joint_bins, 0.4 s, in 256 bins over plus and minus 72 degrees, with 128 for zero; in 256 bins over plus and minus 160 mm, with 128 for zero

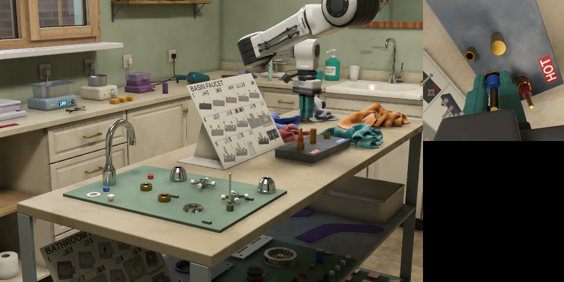R joints 29 68 86 77 -69 -89 22, 495 -510 144, -1 0 -100, -79 61 1, 17. Torso joints 583. Base. Camera 234 1588 529, 27 -94 -23, -96 -28 0

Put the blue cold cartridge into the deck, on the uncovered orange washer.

158 130 122 91 126 136 147 26 127 128 128 128
